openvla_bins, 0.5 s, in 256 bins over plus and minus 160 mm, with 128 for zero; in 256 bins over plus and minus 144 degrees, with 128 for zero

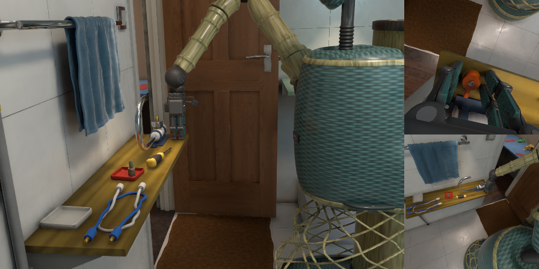R -97 -3 1626, 3 96 27, -9 27 -96, 45. Base. Camera 457, -4 -96 -27

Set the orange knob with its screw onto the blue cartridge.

128 128 128 128 128 128 0 128 128 128
